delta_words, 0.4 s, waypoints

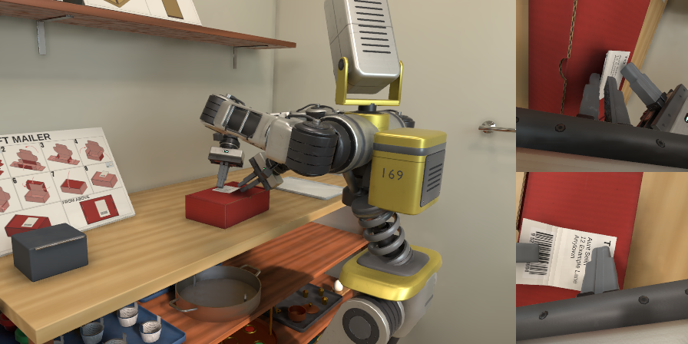R -113 323 1274, -17 85 -49, -97 -6 22, 0. L -37 317 1231, -73 61 32, -51 -79 34, 8. Base. Camera 1274, 1 21 98, 100 -3 0

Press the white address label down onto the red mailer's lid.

R down 7 ccw 1 L right 14 up 14 near 9 tipaway 0 open 7 B500500500
